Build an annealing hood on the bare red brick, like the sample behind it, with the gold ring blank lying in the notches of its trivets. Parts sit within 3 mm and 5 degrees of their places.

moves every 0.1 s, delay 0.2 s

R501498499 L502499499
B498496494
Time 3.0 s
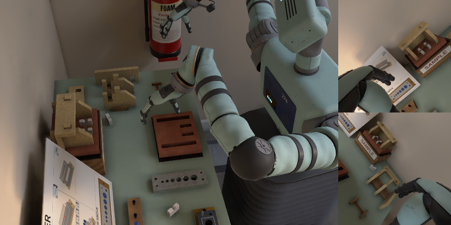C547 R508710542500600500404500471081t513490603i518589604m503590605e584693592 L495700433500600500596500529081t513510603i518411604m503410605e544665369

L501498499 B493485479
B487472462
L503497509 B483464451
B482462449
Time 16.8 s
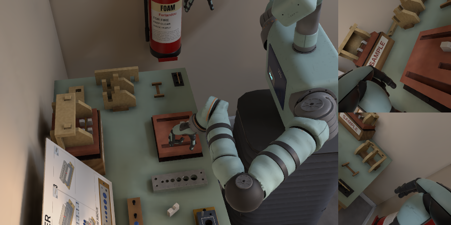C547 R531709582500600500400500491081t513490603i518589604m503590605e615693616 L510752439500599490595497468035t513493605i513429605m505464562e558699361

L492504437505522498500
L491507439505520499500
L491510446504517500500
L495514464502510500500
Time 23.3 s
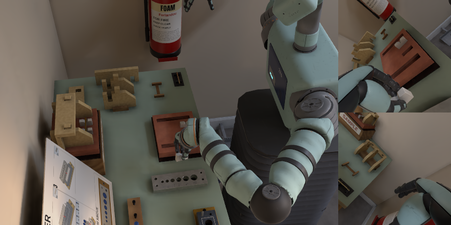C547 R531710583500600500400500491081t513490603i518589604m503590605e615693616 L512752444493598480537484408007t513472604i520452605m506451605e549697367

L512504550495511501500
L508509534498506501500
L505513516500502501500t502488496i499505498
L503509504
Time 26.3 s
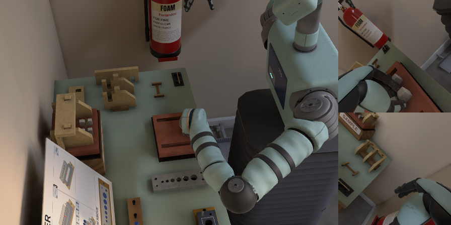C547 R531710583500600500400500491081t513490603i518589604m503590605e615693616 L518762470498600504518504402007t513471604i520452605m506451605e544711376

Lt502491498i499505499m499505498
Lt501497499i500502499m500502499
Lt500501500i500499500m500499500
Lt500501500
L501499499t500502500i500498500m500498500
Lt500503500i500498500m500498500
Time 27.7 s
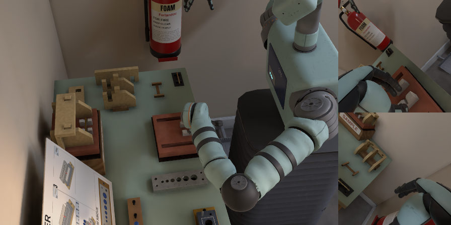C547 R531710583500600500400500491081t513490603i518589604m503590605e615693616 L519749467498600504518504402022t512479604i520444605m506443605e546700371

L521472472
L515482480
L508491489
hold
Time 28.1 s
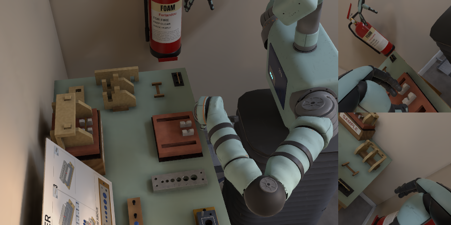C547 R531709583500600500400500491081t513490603i518589604m503590605e615693616 L528735455497600504518505402022t512479604i520444605m506443605e558690361

L501499500
hold
hold
hold
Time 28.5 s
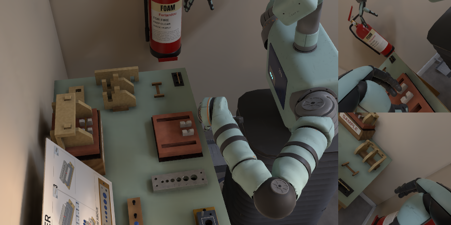C547 R531710583500600500400500491081t513490603i518589604m503590605e615693616 L529734453498600504518504402022t512479604i520444605m506443605e559689361

B499500504
B495501515
B489502531
B485502546
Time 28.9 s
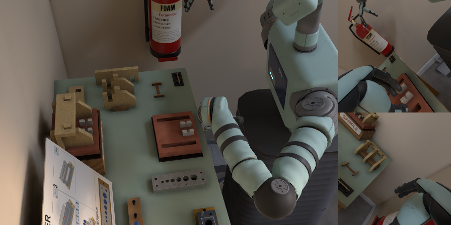C547 R530710582500600500401500490081t513490603i518589604m503590605e613693616 L530734453498600504519504402022t512479604i520444605m506443605e562689359

B482502557
B479503564
B478503567
B479503565
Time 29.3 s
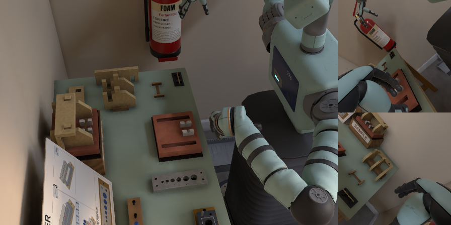C547 R524709568500600500403500475081t513490603i518589604m503590605e600693614 L543733440498600504533504406022t512479604i520444605m506443605e592689353

B481503558
B484503548
B489502534
B494501518
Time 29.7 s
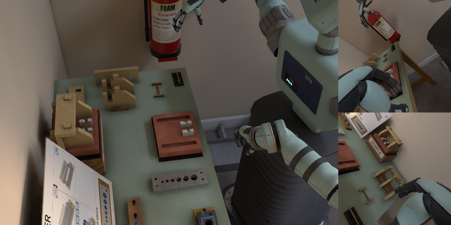C547 R519709549500600500410500457081t513490603i518589604m503590605e585693610 L562733427497600503550504414022t512479604i520444605m506443605e624689351

hold
hold
hold
hold
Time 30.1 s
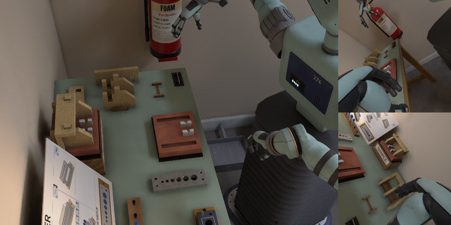C547 R518709545500600500412500453081t513490603i518589604m503590605e582693608 L567733425497600503555504416022t512479604i520444605m506443605e630689351

hold
hold
hold
hold
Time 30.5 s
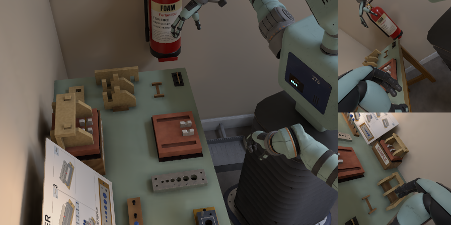C547 R518709545500600500412500453081t513490603i518589604m503590605e582693608 L566733425497600503555504416022t512479604i520444605m506443605e630689351

hold
hold
Ri501500500m501500500
Ri502500500
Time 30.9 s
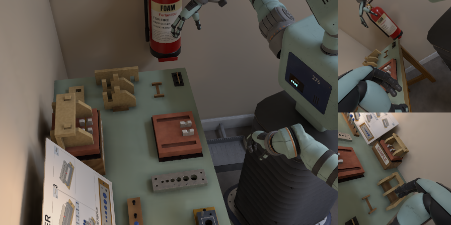C547 R518710545500600500412500453081t513490603i518589604m504590605e582693608 L566734425497600503554504416022t512479604i520444605m506443605e629689351

Rm502500500
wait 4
R500512501500502500500t500503501i500494501m500497500 L490502493500496500500i500499500m500499500
R498528502500504500500t500508501i500488501m500491500 L478506485499491499500
R495543502500508500500t500511501i500486501m500488500 L467509479498485498500
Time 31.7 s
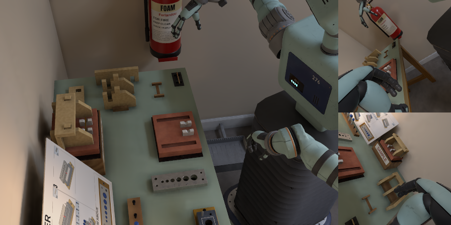C547 R518710545500600500412500453081t513490603i520589604m505590605e583694609 L566734425497600503555504417022t512479604i520444605m506443605e629690351

R493554503500512500500t500512500i500488500m500488500 L461510475498482498500
R492559504500514501500t500511500i500489500m500488500 L467508479499486499500
R493560503500514501500t500511500i500489500m500488500e499520499 L477506485499491500500
R495558503500513501500t500513500i500489500m500488500e494522498 L489502492
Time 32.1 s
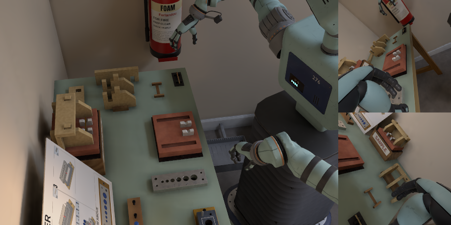C547 R515732546501600500406501466061t513502605i520573606m505577605e585700609 L551738415500600501572501431023t512479604i520443605m506443605e623692352

R495554503500511501500t500512500i500488500m500488500e493523496 L498499497e498502501
R497541502500507501500t500511500i500494500m500488500 L501498499e500498501
R499527501t500509500i500495500m500495500
R500514500501501500500t500503500m500495500
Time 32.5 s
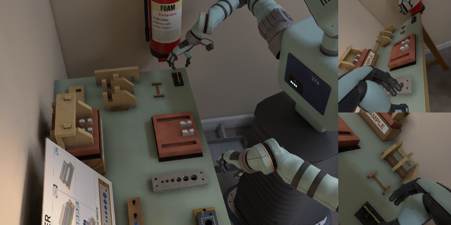C547 R511757547501600500401500484033t513515605i520560606m505563605e584709607 L546740412500600500576500435023t512479604i520443605m506442605e622692353

Rt500501500m500499500
Rt500504499i500496499m500496499
R501498500t500502500i500499500m500499500
hold
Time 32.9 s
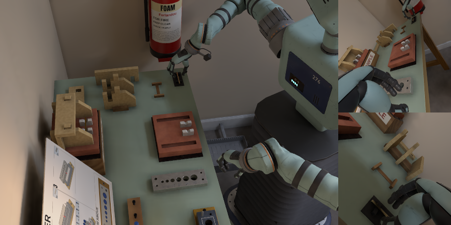C547 R511763547501600500401501485024t513520605i520557606m505557605e583711607 L546740412500600500576500435023t512479604i520443605m506442605e622692353

hold
R502497501
L501498500
R501497500
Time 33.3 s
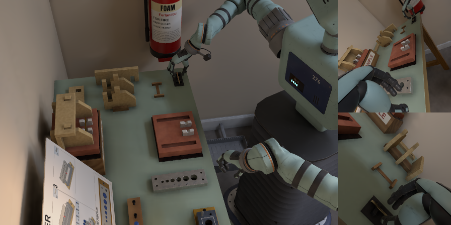C547 R511763548501600500401501485021t513522605i520556606m505556605e583711607 L546740412500600500576500435023t512479604i520443605m506442605e622692353

hold
hold
R500505500499501501500t500502500i500497500m500497500
R500510499t500505500i500494500m500495500
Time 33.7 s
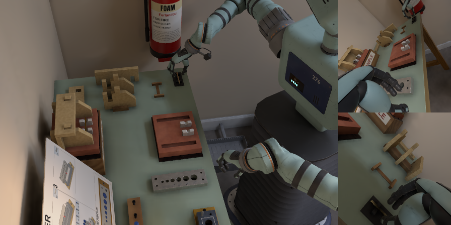C547 R511762548501600500401501485021t513522605i520556606m505556605e583711607 L546739412500600500576500435023t512479604i520443605m506442605e622692353

R500510499t500505500m500495500
R501507500t500505500i500494500m500494500
R501503500t500505500i500494500m500494500
Rt500505500i500494500m500494500
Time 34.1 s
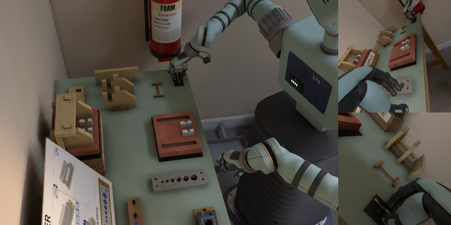C547 R511767547500600500401500486011t513527605i520550606m505551606e584715606 L546739412500600500576500435023t512479604i520443605m506442605e622692353

Rt500505500i500493500m500494500
Rt500505500m500495500
R502499499t500502499i500497499m500498499
Rt500507497i499496498m500498498
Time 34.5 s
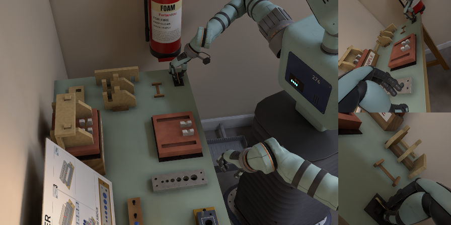C547 R510767548500600500401500486002t513531605i520545606m506545606e584715606 L546739412500600500576500435023t512479604i520443605m506442605e622692353

Rt501510496i499495498m499496497
hold
Ri499495498
Ri499494498
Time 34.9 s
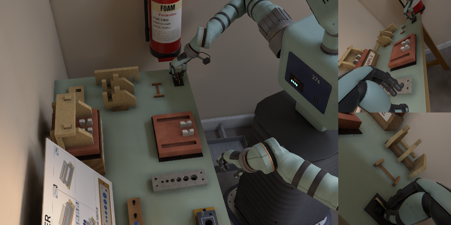C547 R511767548500600500401500486000t513532604i520544606m505545605e584715606 L546739412500600500576500435023t512479604i520443605m506442605e622692353

hold
R502497499
R502491498
R500483495
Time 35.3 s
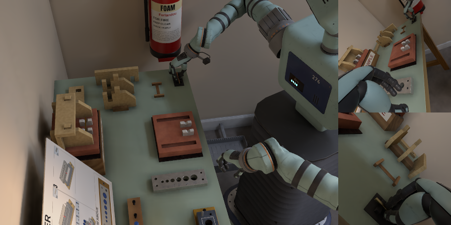C547 R511767548500600500401500486000t513532604i520544606m505545605e584715606 L546739412500600500576500435023t512479604i520443605m506442605e622692353

R495477483
R490476469t501506498i499496498m500496498
R484481455500499500500t501507498
R482487446t501508497
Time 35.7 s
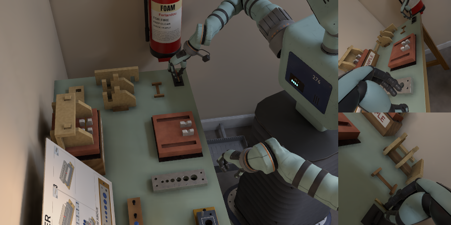C547 R509760542500600500401500486000t513532604i520544606m505545605e579712606 L546739412500600500576500435023t512479604i520443605m506442605e622692353

R485490444t501510497e436501467
R489490444i498495499e447528462
R499491441m500495498e452538454
R509491439i498494498e456535448
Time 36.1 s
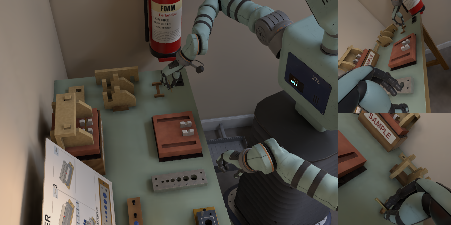C547 R501755516500600500401500486000t513532604i521544606m505545605e546711592 L546740412500600500576500435023t512479604i520443605m506442605e622692353

R519491440e461529443
R526492442
R529495446500498500500
R529500452
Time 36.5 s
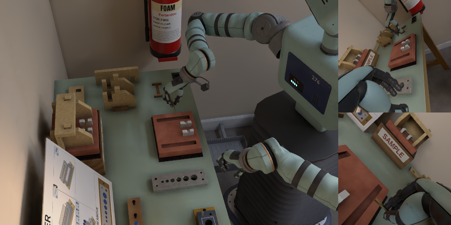C547 R506753493500600500401500486000t513532604i520544606m506545606e532721574 L546739412500600500576500435023t512479604i520443605m506442605e622692353

R521507466
R512512483499500500500
R506509494
Rt501508498i499496499m499496498
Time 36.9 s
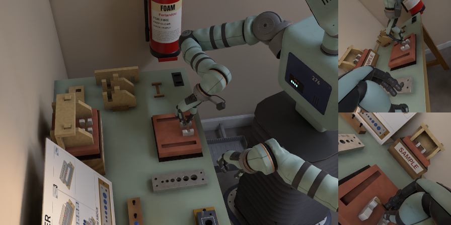C547 R516756474499600500401500484000t513532604i520544606m506545606e522727549 L546740412500600500576500435023t512479604i520443605m506442605e622692353

Rt501507498i499497499m499497498
hold
Ri499496498
R501499501499501500500
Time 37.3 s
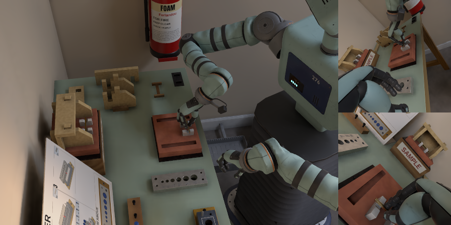C547 R517757474500600500401500484000t513531605i520544606m505545605e523728549 L546739412500600500576500435023t512479604i520443605m506442605e622692353

R501500502497502500500
R501502502
R501503501499501500500e504508501
R501503500
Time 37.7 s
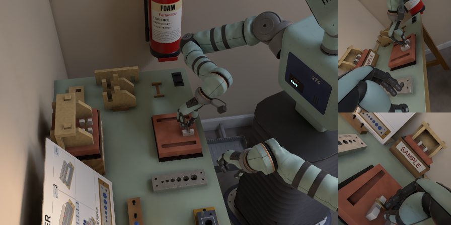C547 R517758474500600497401499486000t513531605i520544606m505545605e523729550 L546739412500600500576500435023t512479604i520443605m506442605e622692353

R501502501
R501500501
hold
hold
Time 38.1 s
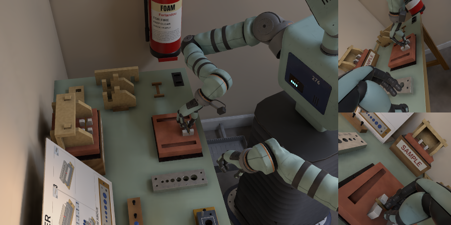C547 R517759474500600497401499487000t513532605i520544606m505545605e524731550 L546739412500600500576500435023t512479604i520443605m506442605e622692353

R501496500
R501494500
R501493500
R501493501
hold
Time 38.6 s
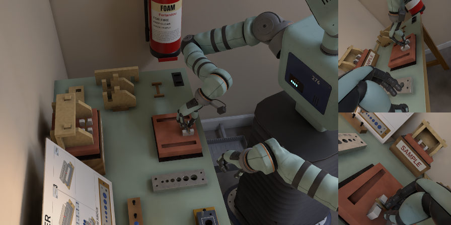C547 R517758474500600497401499487000t513532605i520544606m505545605e524730550 L546739412500600500576500435023t512479604i520443605m506442605e622692353

R500499500500501500500
hold
hold
hold
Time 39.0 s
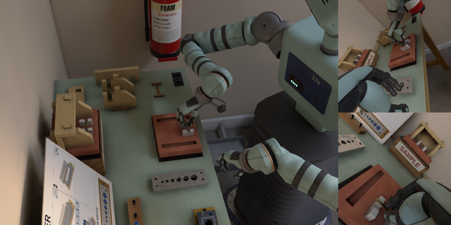C547 R517757474500600497401499487000t513532605i520544606m505545605e523729550 L546739412500600500576500435023t512479604i520443605m506442605e622692353

R501500501501500500500
R501502501502500500500
R501503501
R501503500
R501502500
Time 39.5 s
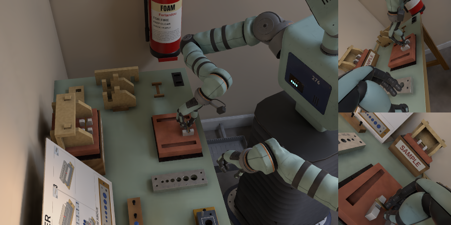C547 R516758474500600499401500487000t513532605i520544606m505545605e524730549 L546739412500600500576500435023t512479604i520443605m506442605e622692353

R501501501
hold
hold
R501499500
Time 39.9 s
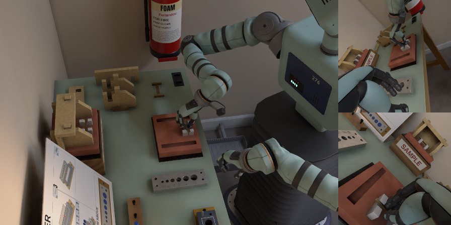C547 R516760474500600499401500488000t513532605i520544606m505545605e524731550 L546739412500600500576500435023t512479604i520443605m506442605e622692353

hold
Rt501506498i499497499m500498499
Rt501502500i500499500m500499500
R501500500t500499500i500501500m500501500
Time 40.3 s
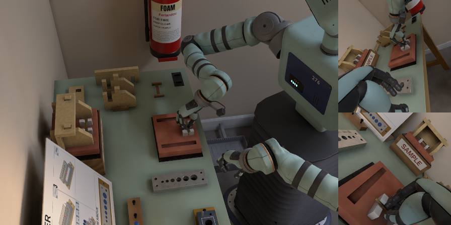C547 R516760474500600499401500487000t513532605i520544606m505545605e524731550 L546739412500600500576500435023t512479604i520443605m506442605e622692353

R501499500t500499500i500501500m500501500
Rt500498500i500502500m500502500
R501497501t500498500i500503500m500503500
Rt500494500i500507500m500506500
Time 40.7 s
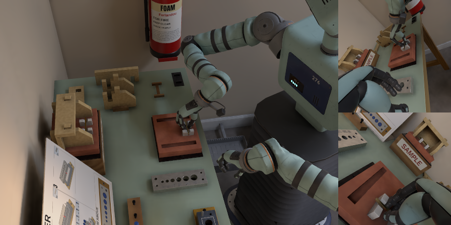C547 R516760474500600499401500487003t513530605i520545606m505546605e524731549 L546739412500600500576500435023t512479604i520443605m506442605e622692353

R501496500t500490500i500513500m500511500
R501494500t500486500i500513500m500515500
R501487501t500490500i500512500
R499479502500499500500m500507500
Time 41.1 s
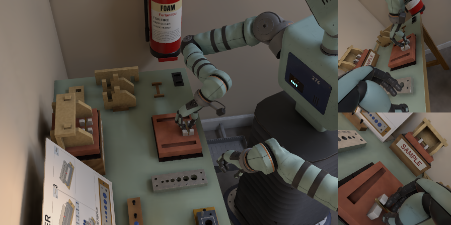C547 R516759474500600499401500487018t513523605i520554606m505554605e524730549 L546739412500600500576500435023t512479604i520443605m506442605e622692353

R489474507500493500500e499491511
R478474513500485500500
R471480518500478500500
R468486520500474500500
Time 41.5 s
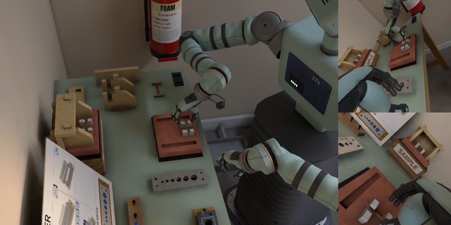C547 R513750476500600499402500480035t513515605i520563606m505563605e523726555 L546740412500600500576500435023t512479604i520443605m506442605e622692353

R467489520500473501500
R467490519500473502500e514502521
R467491518500473501500e510503514
R468491518500472501500e505501507
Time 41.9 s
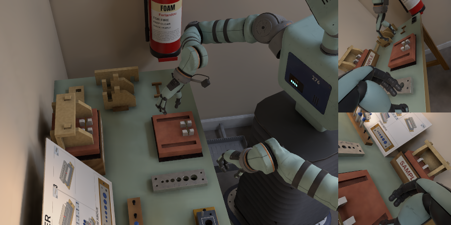C547 R498744485501600499417500444036t513515605i520563606m505563605e530726568 L546739412500600500576500435023t512479604i520443605m506442605e622692353

R468491519501472501500e500499501
R468491519501473501500e495497494
R468491518500473501500e490495489
R468491518500473501500e486492483
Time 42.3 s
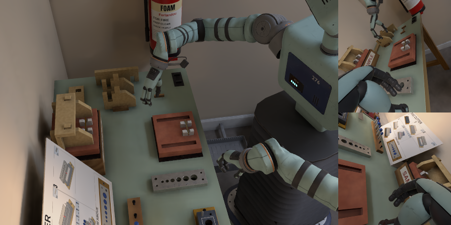C547 R483741493501600500448500415036t513515605i520563606m505563605e530725569 L546739412500600500576500435023t512479604i520443605m506442605e622692353

R468491518501473501500e482488477
R468492518501473501500
R466495519501475501500
R467498519501478501500
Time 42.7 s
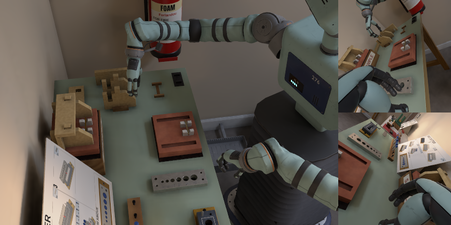C547 R468738501501600500487500401036t513515605i520563606m505563605e523719560 L546739412500600500576500435023t512479604i520443605m506442605e622692353

R477505514501486501500
R489511508501494502500
R497508504
hold
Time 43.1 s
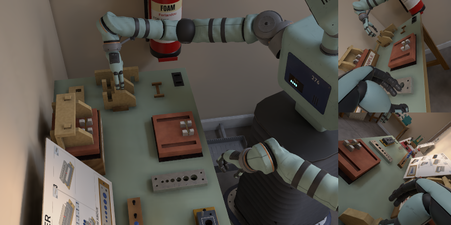C547 R456739508501600499515498401036t513515605i520563606m505563605e517713549 L546740412500600500576500435023t512479604i520443605m506442605e622692353

R501499500
hold
hold
R502497500 L501498500
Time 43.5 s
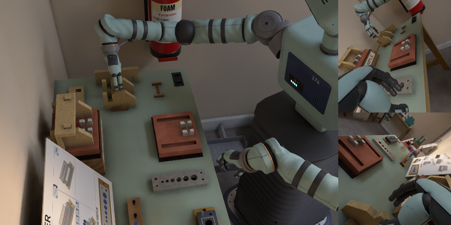C547 R455741508500600499515499401036t513515605i520563606m505563605e517713549 L546739412500600500576500435023t512479604i520443605m506442605e622692353

hold
R502497501e497503498 L502497500e498503499
Re496507499 Le498505498
R501497499e494509500 Le497507497
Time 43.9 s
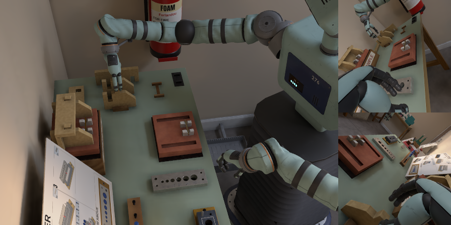C547 R455741508500600500515500401036t513515605i520563606m505563605e517713549 L546739412500600500576500435023t512479604i520443605m506442605e622692353

Re494509501 Le496508497
Re493511503 Le496509497
R502497501e493512503 Le496510497
Re493512502 Le495511497
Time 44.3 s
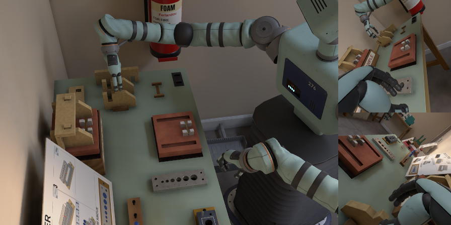C547 R455741508500600500515500401036t513515605i520563606m505563605e515718551 L546739412500600500576500435023t512479604i520443605m506442605e621696351

Re493511501 Le495511497
Re492511501 Le495512497
R502498500e492512501 Le494513497
Re493511500 L501499500e494512497
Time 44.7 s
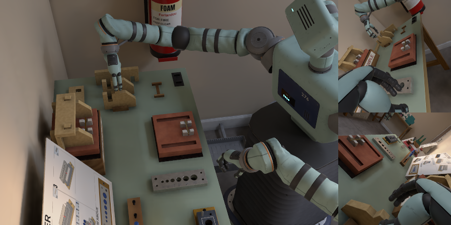C547 R455741509499600500515500401036t513515605i520563606m505563605e512724553 L546739412500600500576500435023t512479604i520443605m506442605e619700350

R501498500e494508499 Le495510498
R502499500e495506498 L502499500e495508498
Re496505497 Le496507499
R502499500
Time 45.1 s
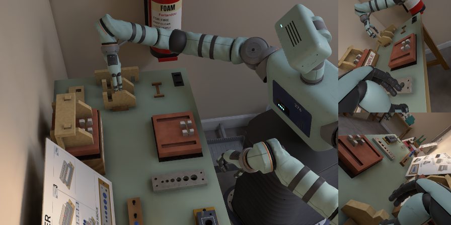C547 R455741508500600500515500401036t513515605i520563606m505563605e510728554 L546739412500600500576500435023t512479604i520443605m506442605e618705348

hold
hold
R501500500
hold
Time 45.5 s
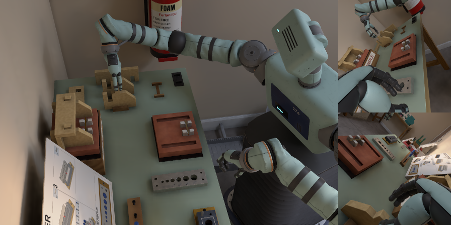C547 R455741508500600500515500401036t513515605i520563606m505563605e510728554 L546739412500600500576500435023t512479604i520443605m506442605e618705348

Rt500503500i500498500m500499500
R501505500501500500500t500507500i500493500m500495500
R501515500
R501523501t500507500i500493500m500495500
